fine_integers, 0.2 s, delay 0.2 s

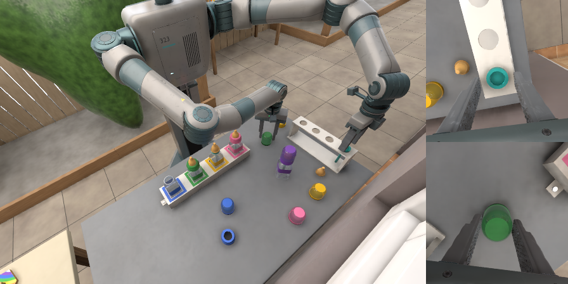R 440 222 45, 0 0 -100, -78 -63 0, 50. L 708 376 136, 1 0 -100, -1 100 0, 54. Base. Camera 863 -262 760, -59 27 -76, 52 85 -10
43966,22168,4510,28361,-13490,-54,5007,70766,37591,13649,-93,31362,-23,5409,0,0,0

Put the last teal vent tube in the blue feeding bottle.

45132,19812,8007,28341,-13478,-46,4777,70805,37619,13604,-92,31368,-36,5408,-3,-1,0
